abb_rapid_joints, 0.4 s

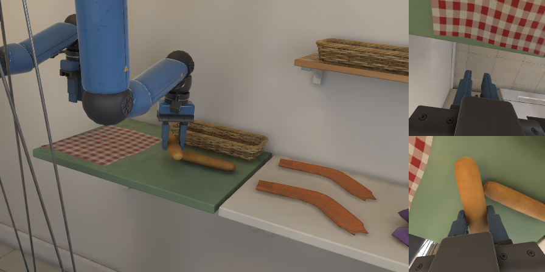R joints -5 0 104 0 -104 -35, 433 -187 836, 0 0 -100, 64 -77 0, 36. L joints -1 8 104 0 -112 -88, 477 209 888, 0 0 -100, -100 -1 0, 20. Torso joints 717. Base. Camera -545 -754 1234, 86 41 -31, 46 -88 10
T_ROB_R: MoveAbsJ [-4.7,-0.1,104.1,-0.1,-103.8,-35.4], vmax, fine, tool0;
T_ROB_R: g_MoveTo 35.5;
T_ROB_L: MoveAbsJ [-1.0,8.2,103.6,0.0,-111.7,-88.3], vmax, fine, tool0;
T_ROB_L: g_MoveTo 19.9;
Set_torso [717.3];
Set_base [0.0,0.0,0.0];

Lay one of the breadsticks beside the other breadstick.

T_ROB_R: MoveAbsJ [1.7,-0.3,103.9,0.2,-103.5,-67.6], vmax, fine, tool0;
T_ROB_R: g_MoveTo 34.0;
Set_base [0.1,-0.1,0.0];
